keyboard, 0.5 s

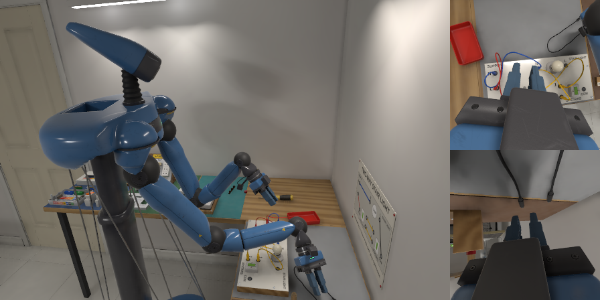R 285 828 734, 23 72 -65, 95 -1 32, 19. L 173 665 1065, 56 78 -27, -44 0 -90, 19. Base. Camera 888, -2 36 93, 100 6 0

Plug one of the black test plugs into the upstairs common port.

R> d3 f17 s18 e3 z5 L> r1 z40
